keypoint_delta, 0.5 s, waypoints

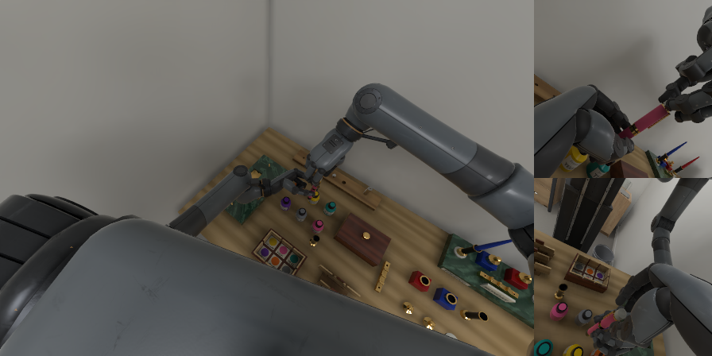R 150 498 292, 0 100 1, -83 1 -55, 24, tips 17 26 124, 25 67 124, 6 67 125, -13 40 67. L 144 586 296, 87 1 -50, -50 1 -87, 8, tips 16 -34 124, 25 -59 125, 6 -59 124, -14 -42 56. Base. Head 20 60. Camera 729, 0 87 50, 100 0 0

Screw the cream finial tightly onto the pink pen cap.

R500498499490501494510500507t500507500i500494500m500493500r500500500 L500500500504499507496500493t503479492i499514495m500509495r500501500 B500500500 E499499
